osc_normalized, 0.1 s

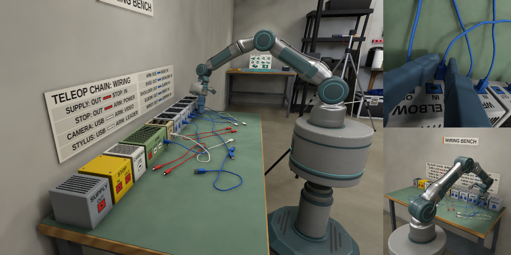R 697 102 864, -5 26 -96, -24 93 27, 15. Base. Camera 91 1285 1239, 46 -82 -34, -87 -49 0

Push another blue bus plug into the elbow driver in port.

[0.011, -0.002, 0.002, 0.000, 0.000, 0.000, 1.00, 0.000, 0.000, 0.000]
